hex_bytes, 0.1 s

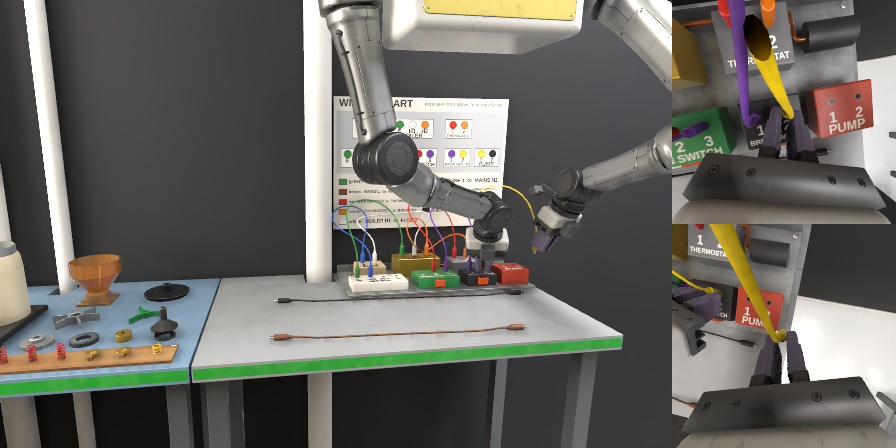R 521 249 1053, -22 88 41, 88 0 48, 11. L 380 307 1069, 10 87 48, 98 0 -20, 11. Base. Camera 368, 0 19 98, 100 0 0

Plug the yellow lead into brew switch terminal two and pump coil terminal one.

800800800800800800FFF81880C7E180F7F4805B9F800800800
